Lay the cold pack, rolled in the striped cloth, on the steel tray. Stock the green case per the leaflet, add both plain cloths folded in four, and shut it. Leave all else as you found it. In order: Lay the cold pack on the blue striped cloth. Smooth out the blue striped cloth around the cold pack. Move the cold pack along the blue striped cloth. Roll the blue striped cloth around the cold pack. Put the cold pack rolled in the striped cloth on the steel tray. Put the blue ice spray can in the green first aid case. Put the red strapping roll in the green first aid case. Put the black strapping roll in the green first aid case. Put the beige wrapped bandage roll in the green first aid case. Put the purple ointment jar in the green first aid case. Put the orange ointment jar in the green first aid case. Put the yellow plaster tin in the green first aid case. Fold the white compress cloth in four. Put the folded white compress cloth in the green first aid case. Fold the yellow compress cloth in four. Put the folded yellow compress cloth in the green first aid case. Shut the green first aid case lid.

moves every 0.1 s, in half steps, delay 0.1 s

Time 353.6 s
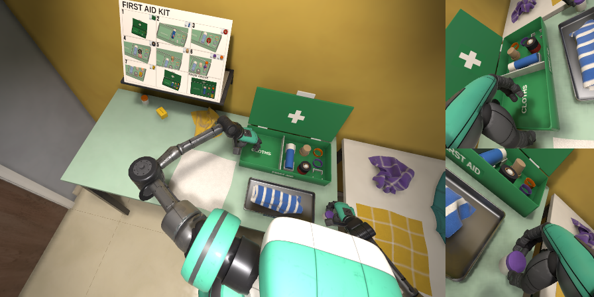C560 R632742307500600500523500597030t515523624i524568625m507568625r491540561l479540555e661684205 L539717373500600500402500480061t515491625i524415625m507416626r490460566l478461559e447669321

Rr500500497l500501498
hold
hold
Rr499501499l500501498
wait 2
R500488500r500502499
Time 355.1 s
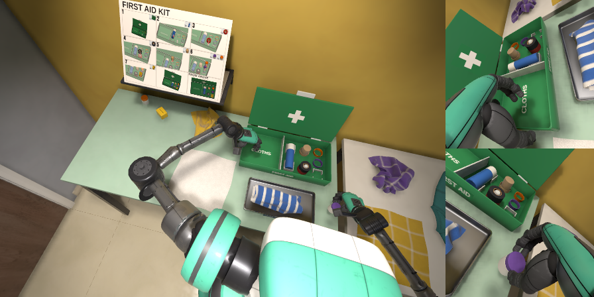C560 R632723313500600500524500597029t515523624i524568625m506568625r490542556l478542551e662682212 L539717373500600500402500480061t515491625i524415625m507416626r490460566l478461559e447669321

R503486566
R503496566
R504496570
R505498574
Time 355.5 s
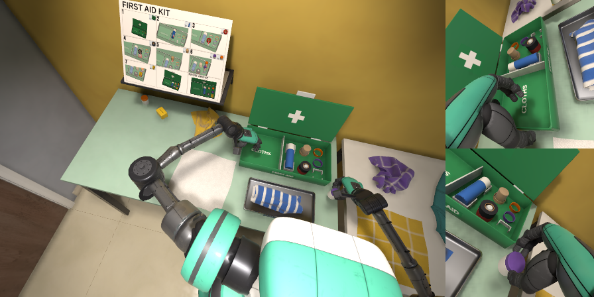C560 R633719330500600499524501597029t515523624i524568625m506568625r490542556l478542551e659687230 L539717373500600500402500480061t515491625i524415625m507416626r490460566l478461559e447669321

R506498576
R504496577
R504496577
R506498576
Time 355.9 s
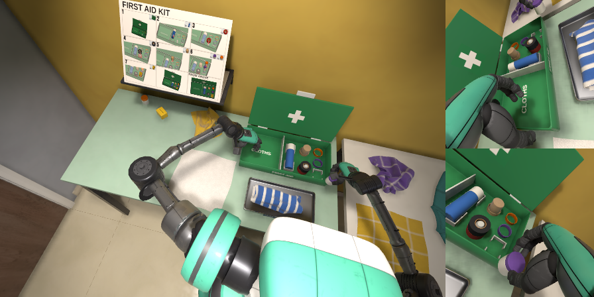C560 R634719344500600499524501597029t515523624i524568625m506568625r490542556l478542551e655688241 L539717373500600500402500480061t515491625i524415625m507416626r490460566l478461559e447669321

R506500576
R506504576
R508508575
R509520571
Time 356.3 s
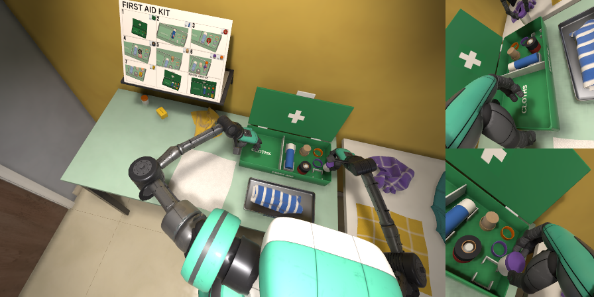C560 R635720362500600499523501597029t515523624i524568625m506568625r490542556l478542551e646686259 L539717373500600500402500480061t515491625i524415625m507416626r490460566l478461559e447669321

R506534563
R505550542
R505556522e485508511
R502550508
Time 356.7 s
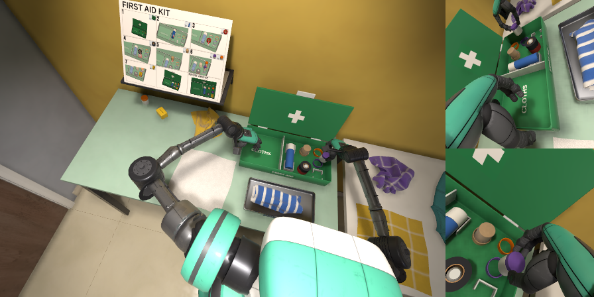C560 R636728374500600499523501597029t515523624i524568625m506568625r490542556l478542551e640686266 L539717373500600500402500480061t515491625i524415625m507416626r490460566l478461559e447669321

R503534501
R500518500
hold
hold
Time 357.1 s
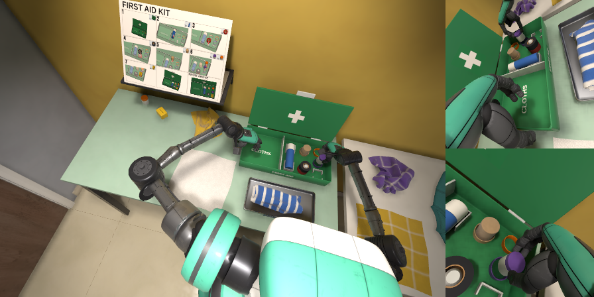C560 R636734374500600500524500597029t515523624i524568625m506568625r490542556l478542551e639688266 L539717373500600500402500480061t515491625i524415625m507416626r490460566l478461559e447669321

hold
R501502497
R499504496
R496508495
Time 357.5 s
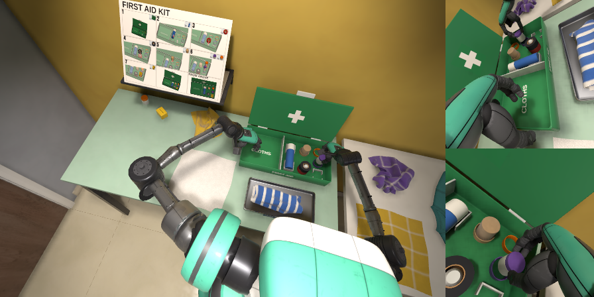C560 R636735374500600500524500597029t515523624i524568625m506568625r490542556l478542551e639688266 L539717373500600500402500480061t515491625i524415625m507416626r490460566l478461559e447669321

R496512495503500501500
R499510496
R499506498500500500500
hold
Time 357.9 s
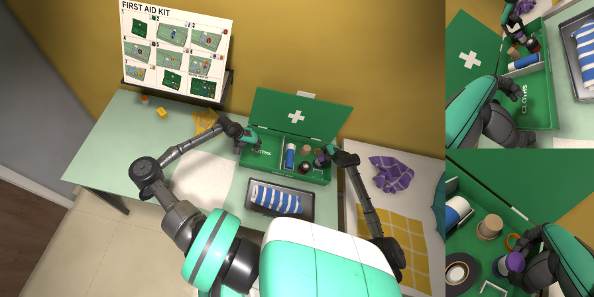C560 R636737373500600501524499597029t515523624i524568625m506568625r490542556l478542551e639689265 L539717373500600500402500480061t515491625i524415625m507416626r490460566l478461559e447669321

hold
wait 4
R500502500
R500504500
R499506498
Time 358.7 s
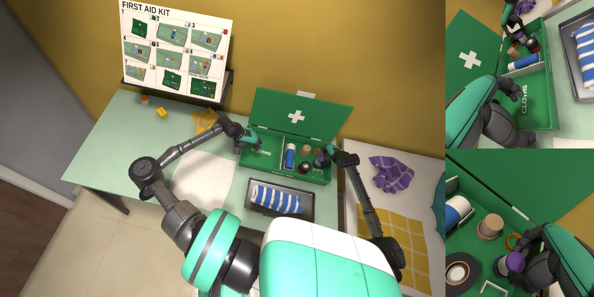C560 R636737373500600500524500597029t515523624i524568625m506568625r490542556l478542551e639689265 L539717373500600500402500480061t515491625i524415625m507416626r490460566l478461559e447669321

R499508498
R502508499
R500508500
R500508500
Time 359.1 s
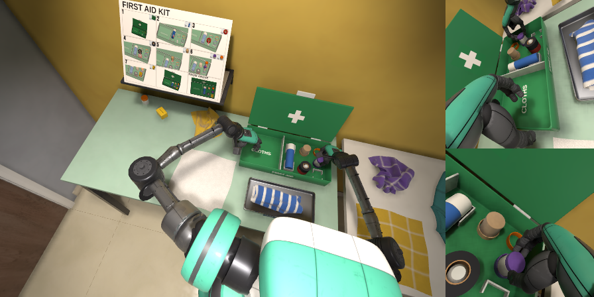C560 R636739373500600500524500597029t515523624i524568625m506568625r490542556l478542551e639690265 L539717373500600500402500480061t515491625i524415625m507416626r490460566l478461559e447669321

R500508500
R500508500
R499508498
R499508498
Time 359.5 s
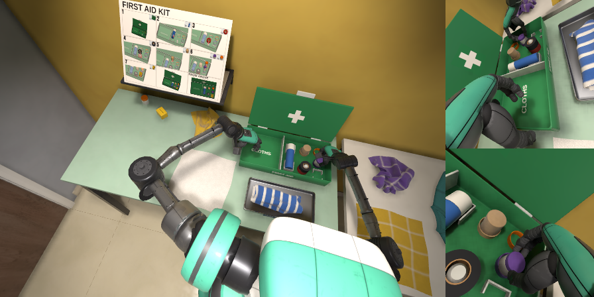C560 R636741373500600500524500597029t515523624i524568625m506568625r490542556l478542551e638690265 L539717373500600500402500480061t515491625i524415625m507416626r490460566l478461559e447669321

R500500500
hold
R500500500
hold
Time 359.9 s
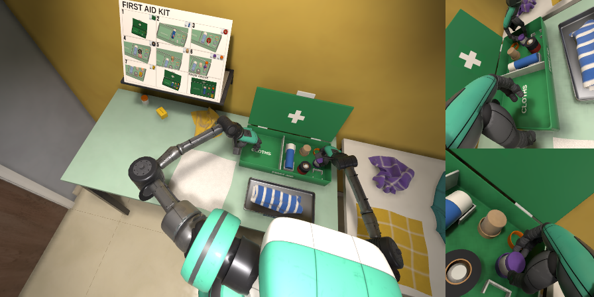C560 R636741373500600500524500597029t515523624i524568625m506568625r490542556l478542551e638690265 L539717373500600500402500480061t515491625i524415625m507416626r490460566l478461559e447669321

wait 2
Rt501513497i498494498m501494498
R500498500498498501500t500504499i499498499m500498499
Rt500499500i500501500m500501500
Rt500499500
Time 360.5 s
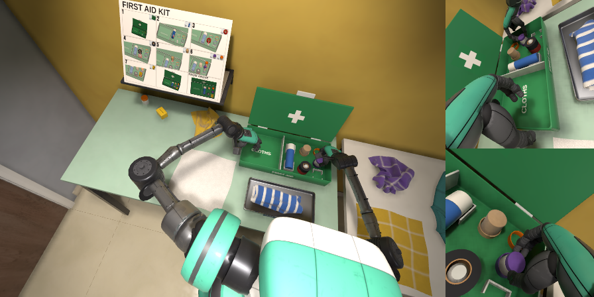C560 R636741373500600500523500597030t515523624i524568625m506568625r490542556l478542551e638690265 L539717373500600500402500480061t515491625i524415625m507416626r490460566l478461559e447669321

Rt500499500i500502500m500502500
Rt500498500i500503500m500503500
Rt500495500i500506500m500507500r500499501l500499501
Rt500494500i500507500m500507500r500497503l501497503
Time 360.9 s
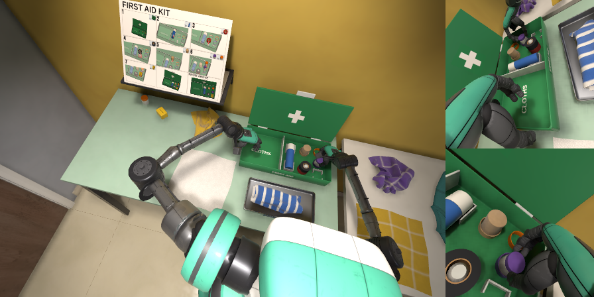C560 R636740373500600500523501597036t515520624i524571625m506571625r490542556l478542551e638690265 L539717373500600500402500480061t515491625i524415625m507416626r490460566l478461559e447669321

Rt500496500r500499506l500498505
Rt500499500r500499505
Rl500500503
R499496498r500500502
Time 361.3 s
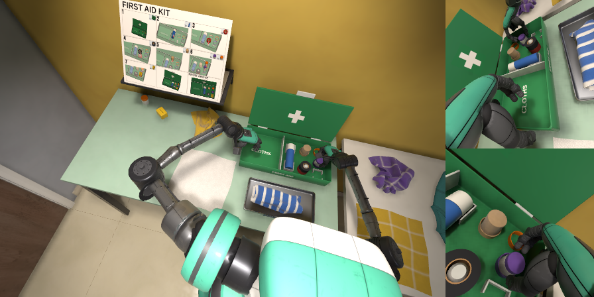C560 R636740373500600500523500597047t515516624i524577625m506577625r490540562l478539556e638690265 L539717373500600500402500480061t515491625i524415625m507416626r490460566l478461559e447669321

R499490498r500500502l501500502
R500482500r500500502
R500474500r500500502l500500502
R499470498501502497500r500500502l500500502
